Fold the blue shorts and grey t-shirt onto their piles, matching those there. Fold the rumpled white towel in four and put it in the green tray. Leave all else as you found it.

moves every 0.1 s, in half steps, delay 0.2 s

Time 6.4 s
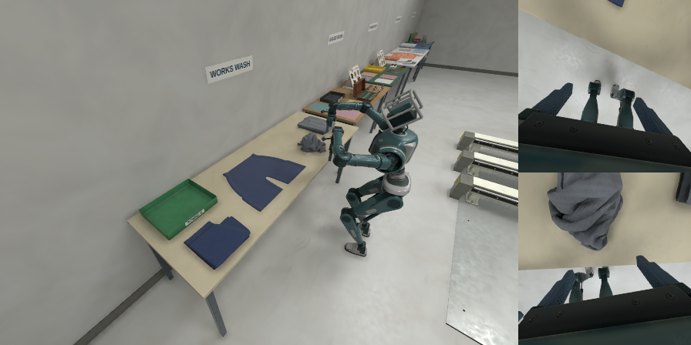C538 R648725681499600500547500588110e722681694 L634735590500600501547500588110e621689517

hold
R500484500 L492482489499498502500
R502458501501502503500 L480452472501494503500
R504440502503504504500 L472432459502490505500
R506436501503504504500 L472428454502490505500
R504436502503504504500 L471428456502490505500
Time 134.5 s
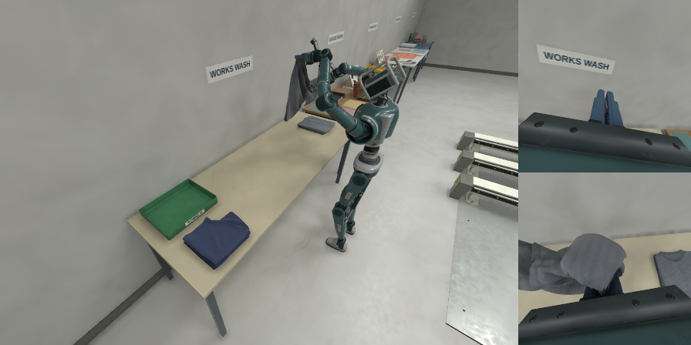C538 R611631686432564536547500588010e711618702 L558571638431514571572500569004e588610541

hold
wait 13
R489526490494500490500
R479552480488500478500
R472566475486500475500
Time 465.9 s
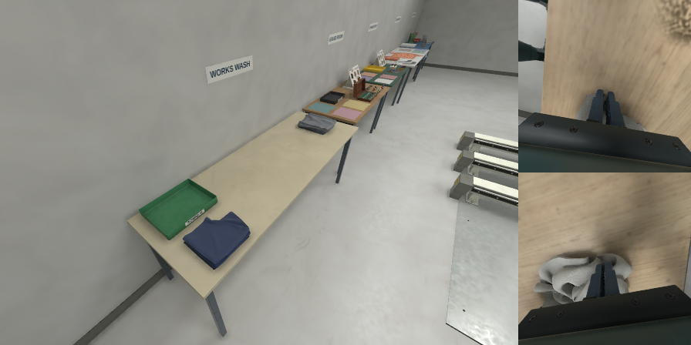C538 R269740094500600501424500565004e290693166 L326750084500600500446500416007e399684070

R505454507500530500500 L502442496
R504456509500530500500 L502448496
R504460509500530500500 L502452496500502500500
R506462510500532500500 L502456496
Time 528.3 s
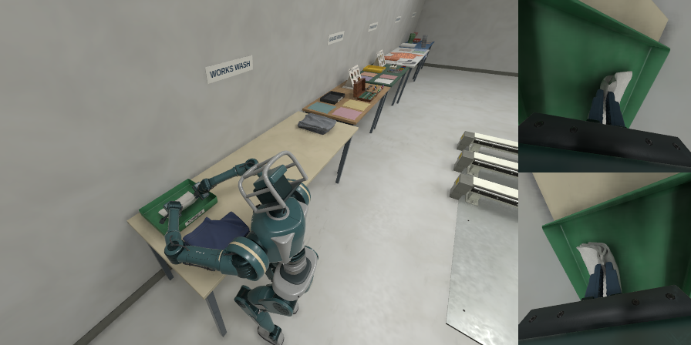C538 R386760512447578533562562451007e486696508 L356760473456578544438438549007e406712379

R504506496497500496500 L504506497497500496500
R513518491493500492500 L512518490493500492500
R518528487490500488500 L516526486490500488500
R520530488491500487500 L519530485491500487500
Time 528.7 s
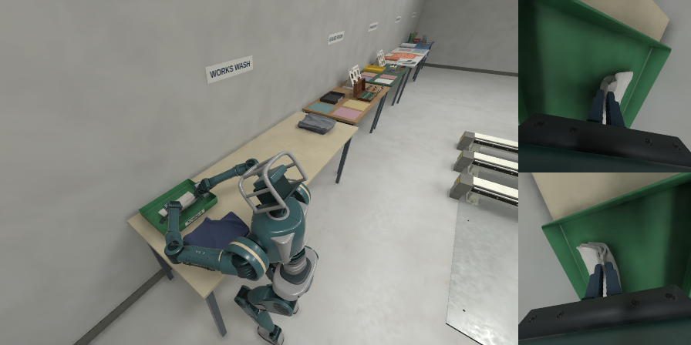C538 R387760511448579532562561451007e486696508 L356760472457579543438439549007e406712379

R519530485489500486500 L519530485491500487500
R519528485488502487500 L519530485488500487500
R517522488492502489500 L516522490491500491500
L509512496
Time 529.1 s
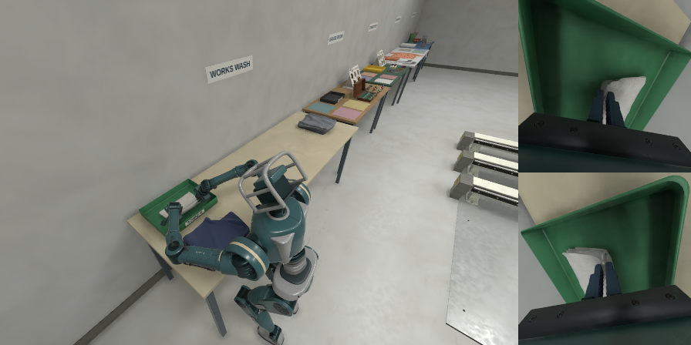C538 R390766508455586526567551447007e486699508 L360766469464585538433448553007e406714379

L503502499499500497500
R500500500
L500500500
R500500500500500500521 L498500499500500500521
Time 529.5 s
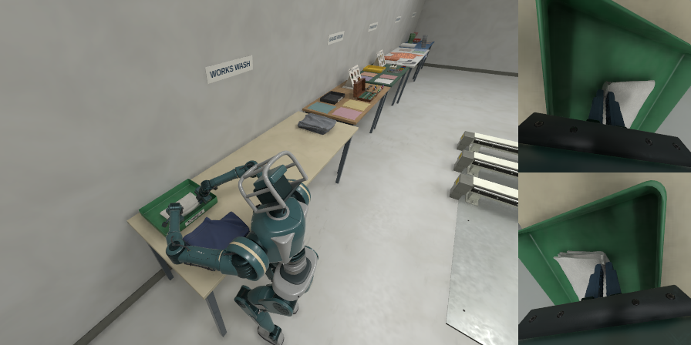C538 R393769507460588523569546445007e486700508 L362769468468588534430453555007e407714380

hold
hold
hold
R500500500
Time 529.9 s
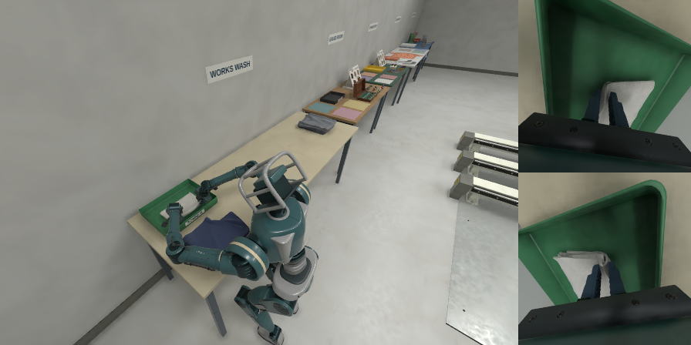C538 R393769507459588524569546445023e486700508 L361769468468588534430453555024e407714380

hold
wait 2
R511470492497498496504 L513470491496500498504
R522440484495498493507 L525440481494500495507
R525418486493500492500 L520416479493500492500
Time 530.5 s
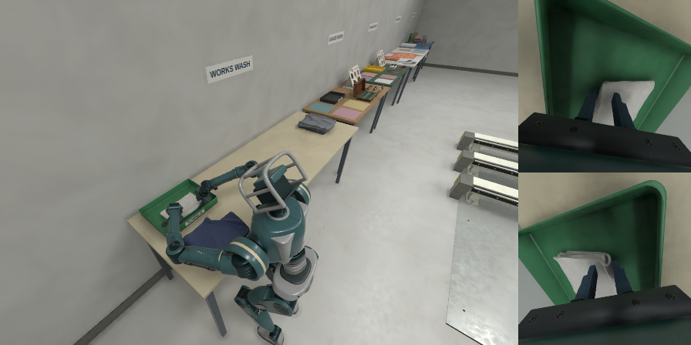C538 R393769507460589523569546445028e486700508 L362769468468588534430454555028e407714380

R521416495493500492503 L508416479494500490503
R518414505493500492500 L501416480494500490500
R521416511495500493500 L497418476493502492500
R521430511496496494500 L496430478494506495500
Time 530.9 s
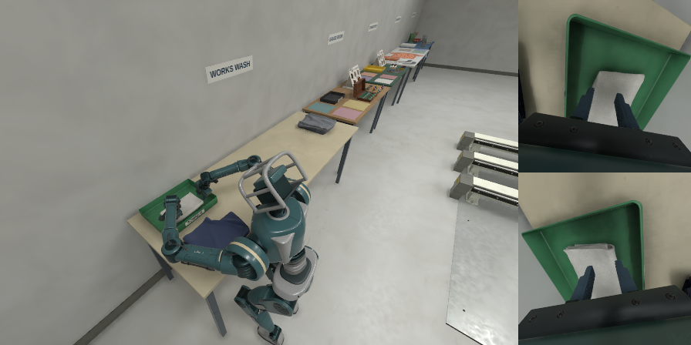C538 R397752505464592519572540443038e489692510 L365752464473592530428460557038e405706377

R521450511497490492503 L496446478493510496503
R520464510502480492500 L496460478491518500500
R520470510506472492500 L497464480492526503500
R520474510508466493500e518482509 L497468480491530504500
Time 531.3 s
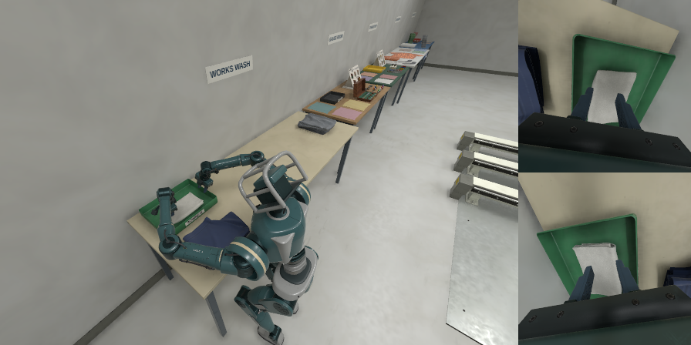C538 R402738507469594515577534446041e493685512 L364738459478594527430466563041e405699376

R520476510508466493500 L497470480493530505500
R520478510508466493500 L497474479493530505500
R521478508508466493503 L497474480491530504503
R521478508507466495500 L497474480491530504500
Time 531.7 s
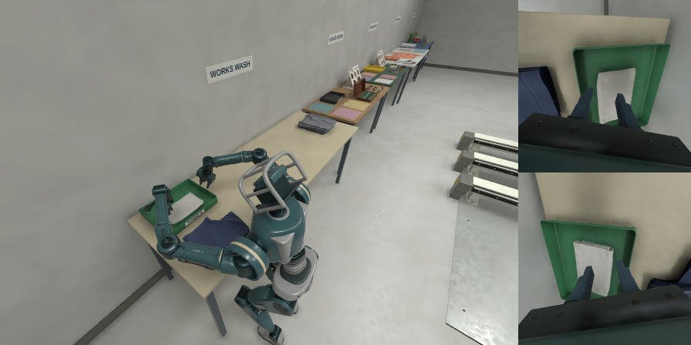C538 R406733509470594513589533469041e496682514 L364731454480595526446468578041e405695374

R521480511505466494500 L498474481491530504500
R521482513506468492500 L497476479491530504500
R520482510508468493500 L497476480493530505500
R520484510508466493500 L495480479493530505500
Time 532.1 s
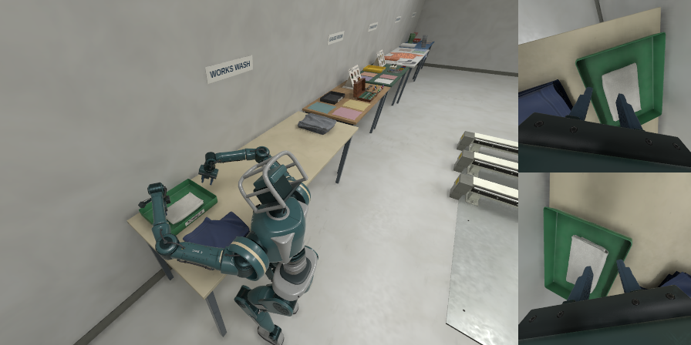C538 R411728511471595511595530494044e500680517 L363726450482595524466471590044e405693372

R520484510508466493500 L497480480491530504500
R521484511508466493500 L497480480490530506500
R521486511507466495503 L498482481490530506503
R521488511507466495500 L497484480491530504500
